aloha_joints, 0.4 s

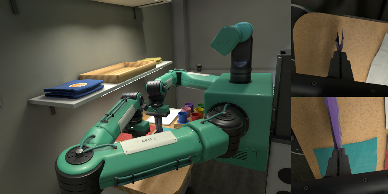R joints 94 15 -83 116 -83 95 11, 409 33 157, 0 0 -100, 100 2 0, 2. L joints 97 58 -85 133 100 -96 -12, 406 227 159, -1 1 -100, 100 3 -1, 2. Torso joints 492. Base. Camera -31 801 601, 52 -80 -30, -85 -52 -10
[1.686, 1.008, -1.480, 2.328, 1.753, -1.673, -0.213, 0.02, 1.641, 0.258, -1.456, 2.022, -1.451, 1.660, 0.185, 0.02, 0.492, 0.000, 0.000, 0.000]

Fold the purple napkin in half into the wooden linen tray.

[1.697, 1.008, -1.496, 2.329, 1.752, -1.664, -0.213, 0.00, 1.644, 0.259, -1.461, 2.023, -1.450, 1.655, 0.184, 0.00, 0.504, 0.000, 0.000, 0.000]
